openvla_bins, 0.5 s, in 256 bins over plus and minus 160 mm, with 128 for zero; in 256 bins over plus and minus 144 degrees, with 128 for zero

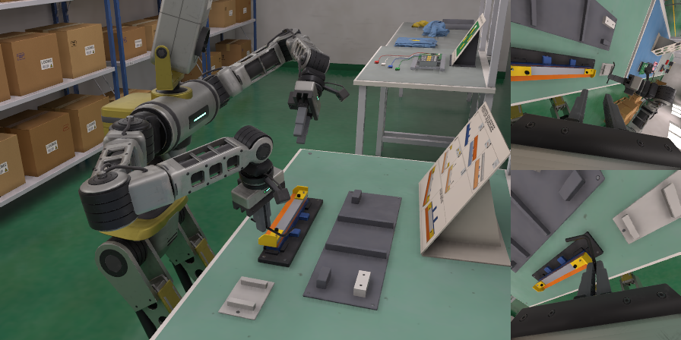R 17 115 1148, 11 78 61, -67 51 -54, 5. L 108 -84 1298, -22 91 -35, -25 -40 -88, 29. Base. Camera 650, -1 -93 -38

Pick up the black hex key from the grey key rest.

153 87 167 131 99 94 0 128 128 128 128 128 128 67 128 128 128
